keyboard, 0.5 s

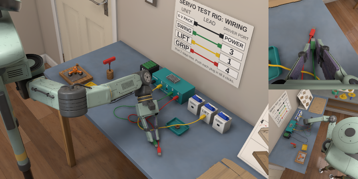R 84 985 931, 21 74 -64, -95 0 -32, 17. Base. Camera 1013, 0 62 78, 100 0 0

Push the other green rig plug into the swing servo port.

> x17
